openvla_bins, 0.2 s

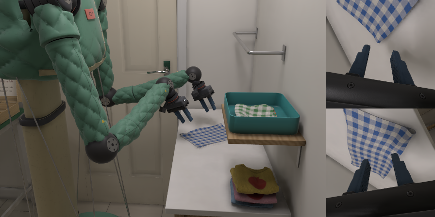R 116 55 1580, 53 77 35, -73 21 65, 39. L 255 1 1717, 47 86 21, -70 22 67, 38. Base. Camera 1477, -2 -94 -34

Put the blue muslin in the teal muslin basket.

137 132 118 132 100 130 90 124 130 124 122 107 138 88 128 128 128
